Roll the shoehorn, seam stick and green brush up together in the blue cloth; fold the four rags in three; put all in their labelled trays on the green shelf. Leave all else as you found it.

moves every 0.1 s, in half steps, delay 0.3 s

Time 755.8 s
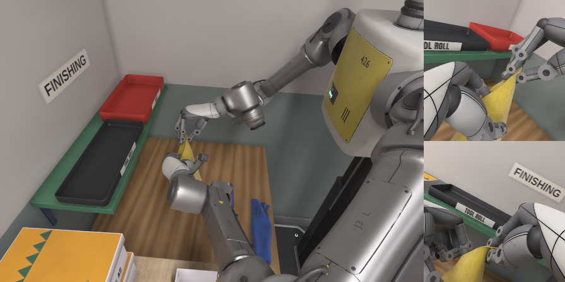C541 R485623396462591484408462506000t518546635i525555636m506550633r489551631e557628476 L490636386540557571587500451015t515472634i516427636m507453580r489457571e530578264

Rt502521492
Rt502521492
Rt502521492
Rt502521492
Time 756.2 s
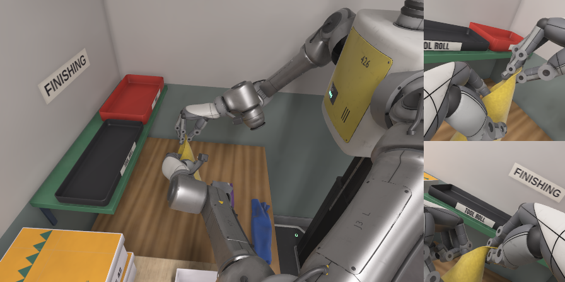C541 R485623396462591484408462506000t518546635i525555636m506550633r489551631e557628476 L490636386540557571587500451015t515472634i516427636m507453580r489457571e530578264

Rt502521492
Rt502521492
Rt502521492
Rt502521492 Lt500498500i500502500
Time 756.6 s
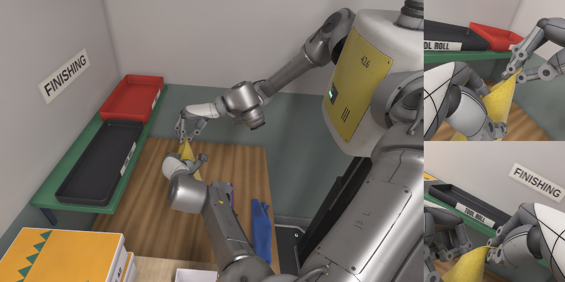C541 R485623396462591484408462506000t518546635i525555636m506550633r489551631e557628476 L490636386540557571587500451015t515472634i516427636m507453580r489457571e530578264

Rt502521492 Lt501495500i500506500
Rt502521492 L500498503t501495500
Rt502521492 L498498503t501496500i501506500
Rt502521492 L498498503t501496500i501506500
Rt502521492 L499498504t501496500i501506500
Rt502521492 L500498503i500506500
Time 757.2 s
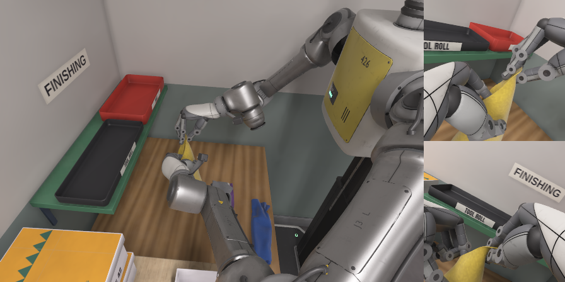C541 R485623396462591484408462506000t518546635i525555636m506550633r489551631e557628476 L490636386540557571587500451009t516468634i516432636m507453580r489457571e529578265

Rt502521492 L500498503t501496500i501506499
Rt502521492 L500498503t501496500i501507499
Rt502521492 Lt501496500
Rt502521492 Lt500496500i500504499
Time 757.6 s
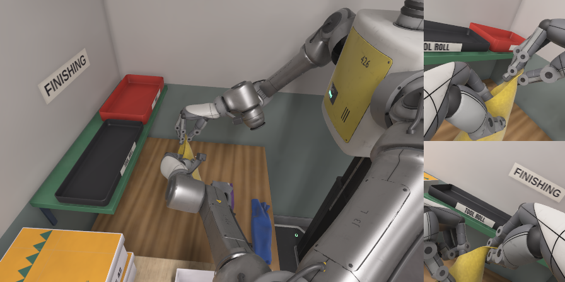C541 R485623396462591484408462506000t518546635i525555636m506550633r489551631e557628476 L489636387540557571587500451000t516463634i517440636m507453580r489457571e529578265

Rt502521492 L502498501t501495500i501504499
Rt502521492 Lt501494500
Rt502521492 Lt501493500
Rt502521492 Lt501495498i500503499
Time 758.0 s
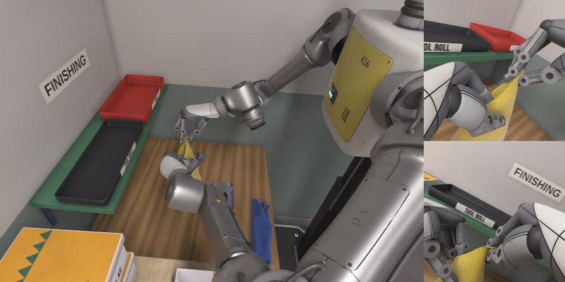C541 R485623396462591484408462506000t518546635i525555636m506550633r489551631e557628476 L488636387540557571587500451000t517460635i518444636m507453580r489457571e528578265

Rt502521492 Lt501493497i500506498m500500498r500500498
Rt502521492 Lt501493498m500500497
Rt502521492 L503498502r500500497
Rt502521492 Lm500500498
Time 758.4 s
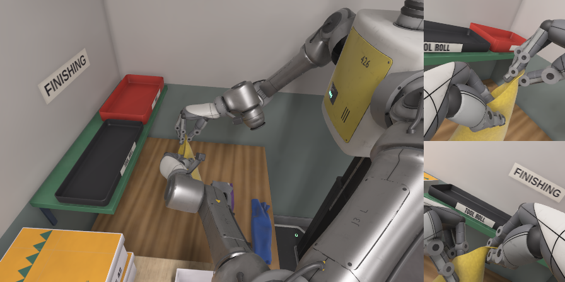C541 R485623396462591484408462506000t518546635i525555636m506550633r489551631e557628476 L488636387540557571587500451000t517459636i518443636m507453580r489457571e528577265

Rt502521492
Rt502521492
Rt502521492
Rt502521492
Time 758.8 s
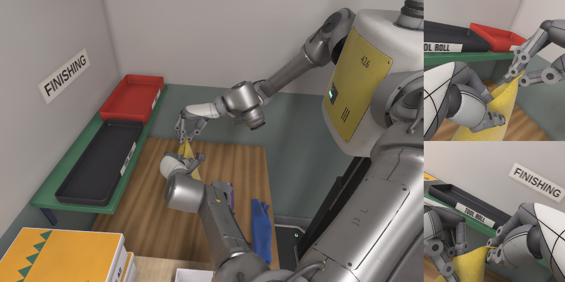C541 R485623396462591484408462506000t518546635i525555636m506550633r489551631e557628476 L488636387540557571587500451000t517458636i518443636m507453577r489457568e528577265

Rt502521492
Rt502521492
Rt502521492
Rt502521492
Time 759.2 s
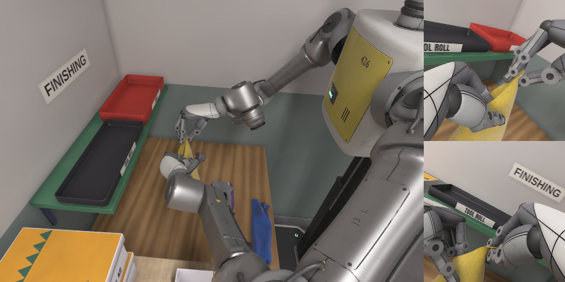C541 R485623396462591484408462506000t518546635i525555636m506550633r489551631e557628476 L488636387540557571587500451000t517458636i518443636m507453576r489457568e528577265

Rt502521492
Rt502521492
Rt502521492
Rt502521492
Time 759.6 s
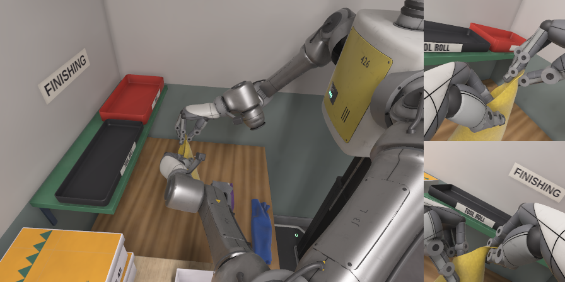C541 R485623396462591484408462506000t518546635i525555636m506550633r489551631e557628476 L488636387540557571587500451000t517458636i518443636m507453576r489457568e528577265

Rt502521492
Rt502521492
Rt502521492
Rt502521492
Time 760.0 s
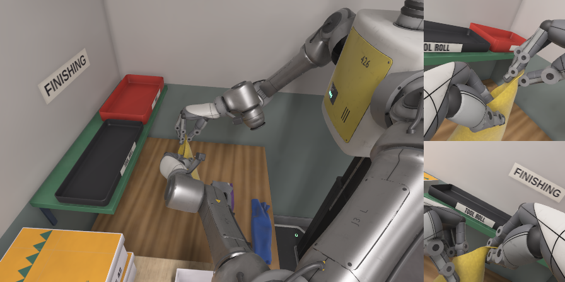C541 R485623396462591484408462506000t518546635i525555636m506550633r489551631e557628476 L488636387540557571587500451000t517458636i518443636m507453576r489457568e528577265

Rt502521492
Rt502521492
Rt502521492
Rt502521492
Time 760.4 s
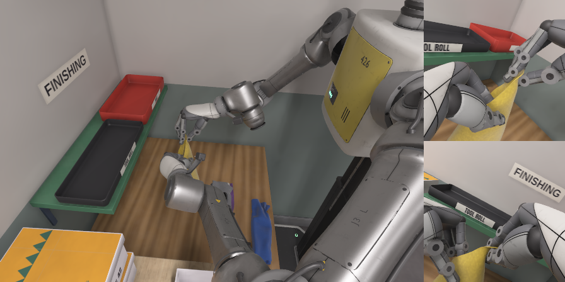C541 R485623396462591484408462506000t518546635i525555636m506550633r489551631e557628476 L488636387540557571587500451000t517458636i518443636m507453576r489457568e528577265

Rt502521492
Rt502521492
Rt502521492
Rt502521492
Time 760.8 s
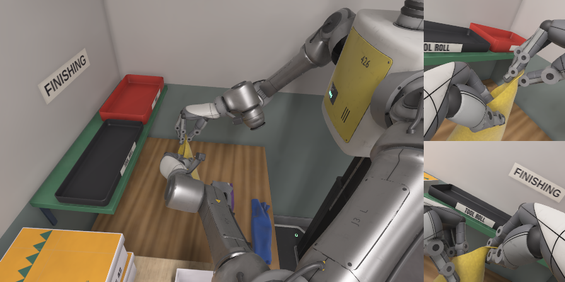C541 R485623396462591484408462506000t518546635i525555636m506550633r489551631e557628476 L488636387540557571587500451000t517458635i518443636m507453576r489457568e528577265

Rt502521492
Rt502521492
Rt502521492
Rt502521492
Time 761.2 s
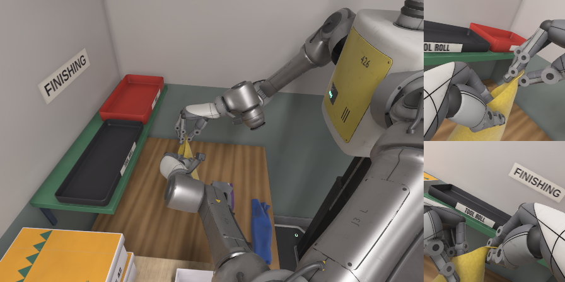C541 R485623396462591484408462506000t518546635i525555636m506550633r489551631e557628476 L488636387540557571587500451000t517458636i518443636m507453576r489457568e528577265

Rt502521492
Rt502521492
Rt502521492
Rt502521492
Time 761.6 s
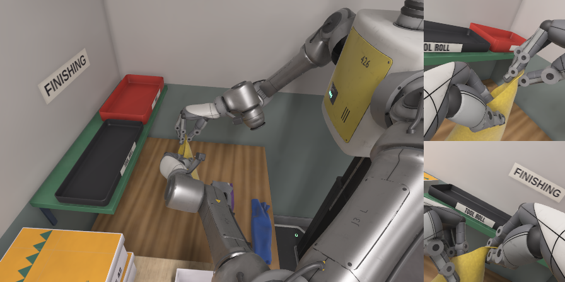C541 R485623396462591484408462506000t518546635i525555636m506550633r489551631e557628476 L488636387540557571587500451000t517458636i518443636m507453576r489457568e528577265

Rt502521492
Rt502521492
Rt502521492
Rt502521492
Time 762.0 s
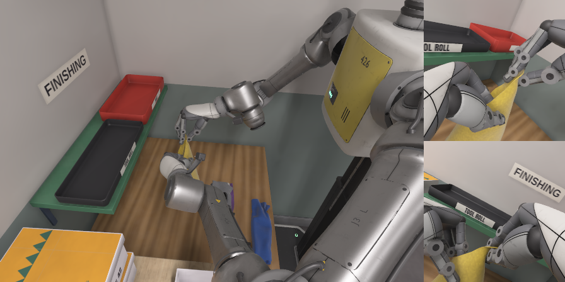C541 R485623396462591484408462506000t518546635i525555636m506550633r489551631e557628476 L488636387540557571587500451000t517458635i518443636m507453576r489457568e528577265

Rt502521492
Rt502521492
Rt502521492
Rt502521492
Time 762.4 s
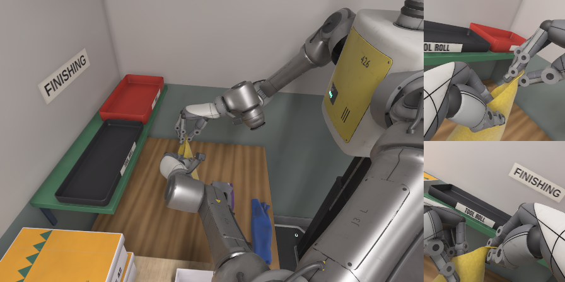C541 R485623396462591484408462506000t518546635i525555636m506550633r489551631e557628476 L488636387540557571587500451000t517458635i518443636m507453576r489457568e528577265

Rt502521492
Rt502521492
Rt502521492
Rt502521492
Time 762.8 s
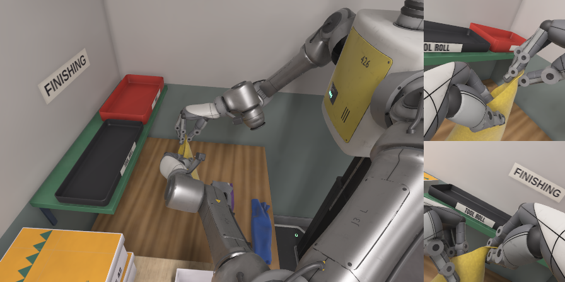C541 R485623396462591484408462506000t518546635i525555636m506550633r489551631e557628476 L488636387540557571587500451000t517458636i518443636m507453576r489457568e528577265

Rt502521492
Rt502521492
Rt502521492
Rt502521492
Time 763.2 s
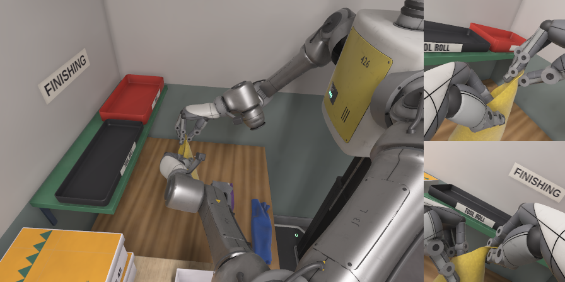C541 R485623396462591484408462506000t518546635i525555636m506550633r489551631e557628476 L488636387540557571587500451000t517458636i518443636m507453576r489457568e528577265

Rt502521492
Rt502521492
Rt502521492
Rt502521492
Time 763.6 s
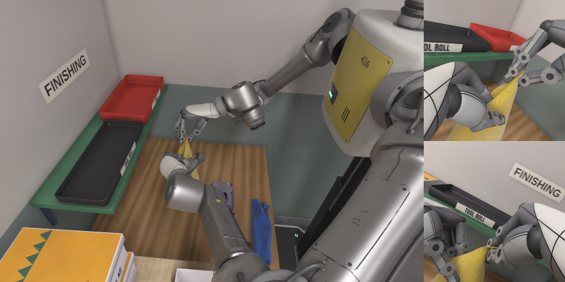C541 R485623396462591484408462506000t518546635i525555636m506550633r489551631e557628476 L488636387540557571587500451000t517458635i518443636m507453576r489457568e528577265

Rt502521492
Rt502521492
Rt502521492
Rt502521492
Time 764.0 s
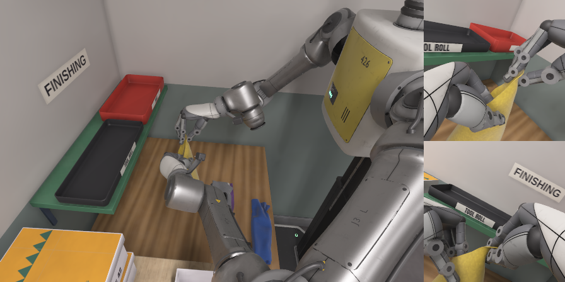C541 R485623396462591484408462506000t518546635i525555636m506550633r489551631e557628476 L488636387540557571587500451000t517458636i518444636m507453576r489457568e528577265

Rt502521492
Rt502521492
Rt502521492
Rt502521492
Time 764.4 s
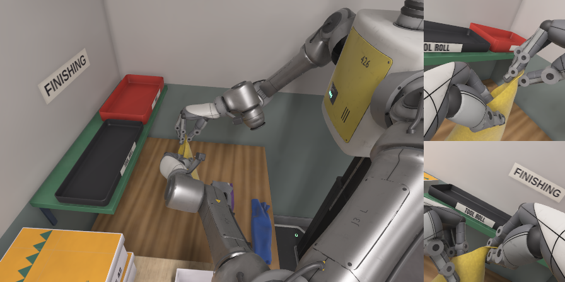C541 R485623396462591484408462506000t518546635i525555636m506550633r489551631e557628476 L488636387540557571587500451000t517458635i518443636m507453576r489457568e528577265

Rt502521492
Rt502521492
Rt502521492
Rt502521492
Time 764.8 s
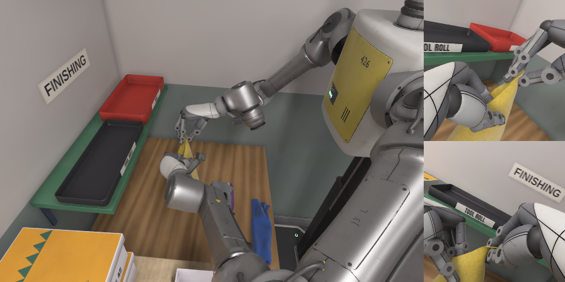C541 R485623396462591484408462506000t518546635i525555636m506550633r489551631e557628476 L488636387540557571587500451000t517458636i518444636m507453576r489457568e528577265

Rt502521492
Rt502521492
Rt502521492
Rt502521492
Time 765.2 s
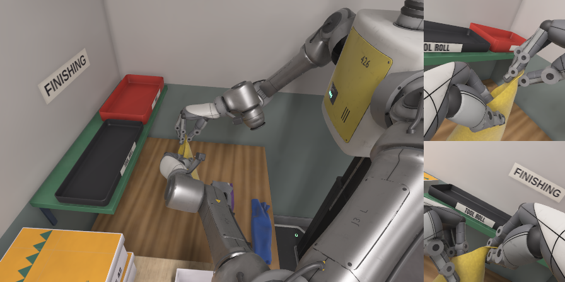C541 R485623396462591484408462506000t518546635i525555636m506550633r489551631e557628476 L488636387540557571587500451000t517458636i518444636m507453576r489457568e528577265

Rt502521492
Rt502521492
Rt502521492
Rt502521492
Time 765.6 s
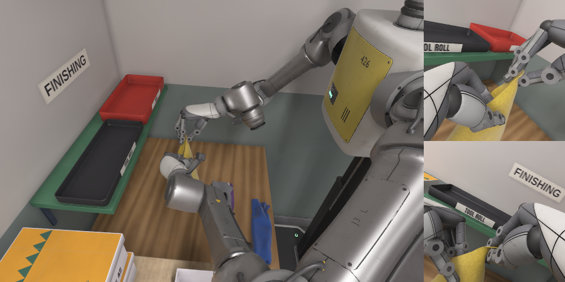C541 R485623396462591484408462506000t518546635i525555636m506550633r489551631e557628476 L488636387540557571587500451000t517458636i518443636m507453576r489457568e528577265

Rt502521492
Rt502521492
Rt502521492
Rt502521492
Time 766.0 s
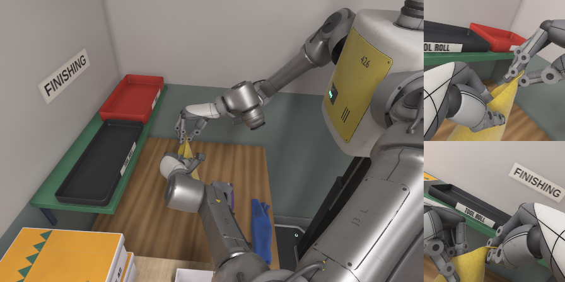C541 R485623396462591484408462506000t518546635i525555636m506550633r489551631e557628476 L488636387540557571587500451000t517458636i518443636m507453576r489457568e528577265

Rt502521492
Rt502521492
Rt502521492
Rt502521492
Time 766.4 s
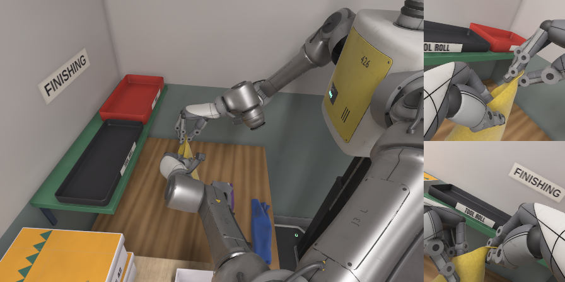C541 R485623396462591484408462506000t518546635i525555636m506550633r489551631e557628476 L488636387540557571587500451000t517458635i518444636m507453576r489457568e528577265

Rt502521492
Rt502521492
Rt502521492
Rt502521492
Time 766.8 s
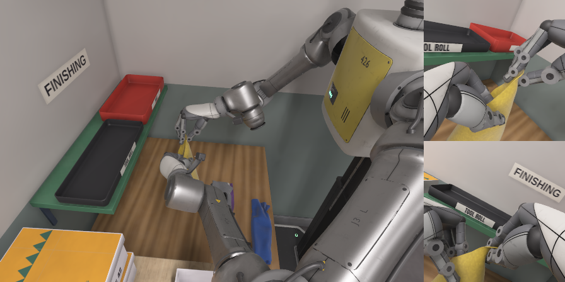C541 R485623396462591484408462506000t518546635i525555636m506550633r489551631e557628476 L488636387540557571587500451000t517458636i518444636m507453576r489457568e528577265

Rt502521492
Rt502521492
Rt502521492
Rt502521492
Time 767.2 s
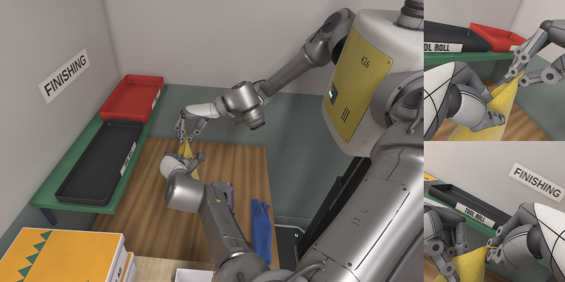C541 R485623396462591484408462506000t518546635i525555636m506550633r489551631e557628476 L488636387540557571587500451000t517458636i518443636m507453576r489457568e528577265

Rt502521492
Rt502521492
Rt502521492
Rt502521492
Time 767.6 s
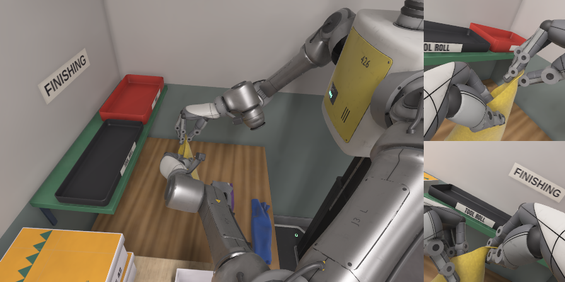C541 R485623396462591484408462506000t518546635i525555636m506550633r489551631e557628476 L488636387540557571587500451000t517458636i518444636m507453576r489457568e528577265

Rt502521492
Rt502521492
Rt502521492
Rt502521492
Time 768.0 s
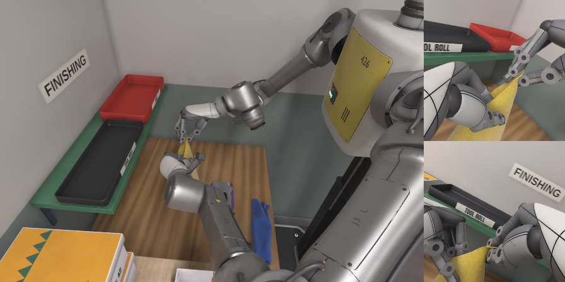C541 R485623396462591484408462506000t518546635i525555636m506550633r489551631e557628476 L488636387540557571587500451000t517458636i518444636m507453576r489457568e528577265

Rt502521492
Rt502521492
Rt502521492
Rt502521492
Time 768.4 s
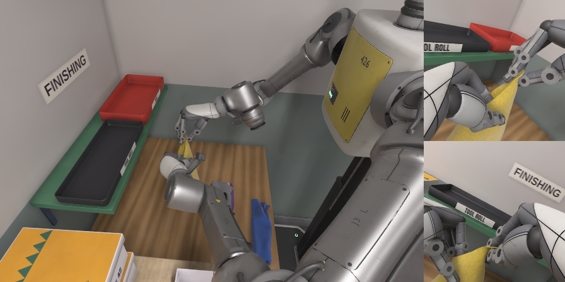C541 R485623396462591484408462506000t518546635i525555636m506550633r489551631e557628476 L488636387540557571587500451000t517458636i518443636m507453576r489457568e528577265

Rt502521492
Rt502521492
Rt502521492
Rt502521492
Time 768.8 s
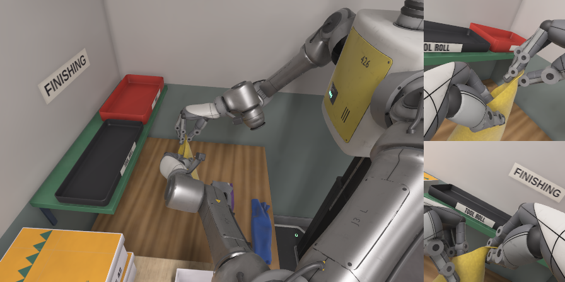C541 R485623396462591484408462506000t518546635i525555636m506550633r489551631e557628476 L488636387540557571587500451000t517458636i518443636m507453576r489457568e528577265

Rt502521492
Rt502521492
Rt502521492
Rt502521492
